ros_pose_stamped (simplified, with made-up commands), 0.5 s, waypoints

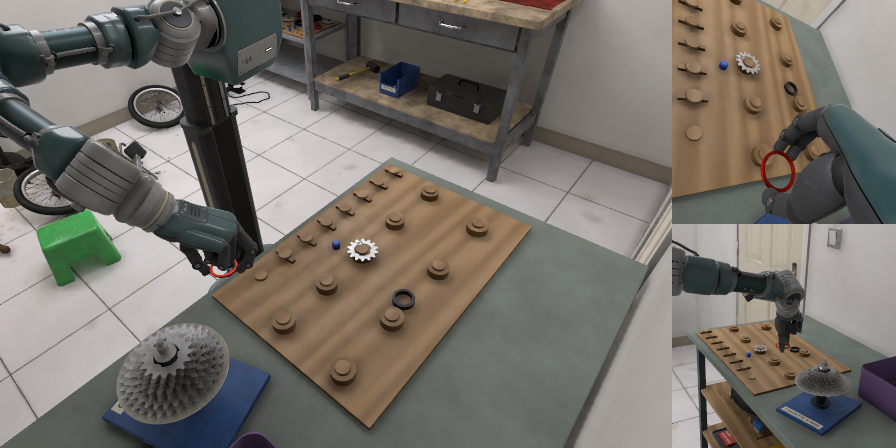R 401 -440 157, 2 -1 -100, 71 71 1, 37, tips 15 21 124, 24 73 125, 6 73 125, -10 43 56, -22 42 51. Base. Camera 815 -719 653, -42 61 -67, 84 55 -4
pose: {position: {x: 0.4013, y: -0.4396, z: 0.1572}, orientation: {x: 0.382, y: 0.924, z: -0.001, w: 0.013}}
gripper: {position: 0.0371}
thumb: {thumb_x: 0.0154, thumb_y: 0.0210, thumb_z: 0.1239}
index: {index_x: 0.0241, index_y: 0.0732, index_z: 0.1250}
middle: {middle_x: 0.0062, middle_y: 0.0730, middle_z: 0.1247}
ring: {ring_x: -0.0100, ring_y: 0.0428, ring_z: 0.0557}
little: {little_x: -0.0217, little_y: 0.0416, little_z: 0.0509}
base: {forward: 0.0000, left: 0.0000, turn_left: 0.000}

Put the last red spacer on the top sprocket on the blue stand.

pose: {position: {x: 0.4217, y: -0.5594, z: 0.1903}, orientation: {x: 0.422, y: 0.906, z: -0.001, w: 0.016}}
gripper: {position: 0.0218}
thumb: {thumb_x: 0.0162, thumb_y: 0.0305, thumb_z: 0.1221}
index: {index_x: 0.0235, index_y: 0.0683, index_z: 0.1241}
middle: {middle_x: 0.0062, middle_y: 0.0690, middle_z: 0.1237}
ring: {ring_x: -0.0101, ring_y: 0.0431, ring_z: 0.0555}
little: {little_x: -0.0213, little_y: 0.0416, little_z: 0.0509}
base: {forward: -0.0001, left: 0.0000, turn_left: 0.000}
